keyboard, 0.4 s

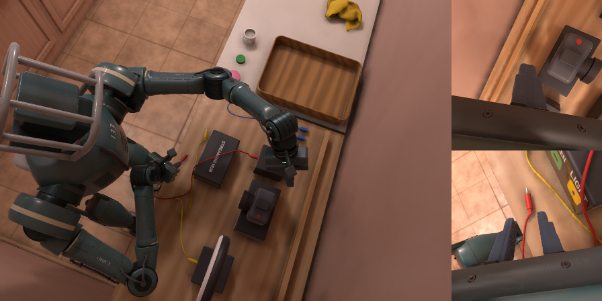R -128 1096 332, 33 82 47, 81 0 -59, 30. L 233 871 209, 28 84 -46, -93 35 8, 0. Base. Camera 1171, 5 94 33, 100 -5 0

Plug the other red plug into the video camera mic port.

R> d13 f16 w14
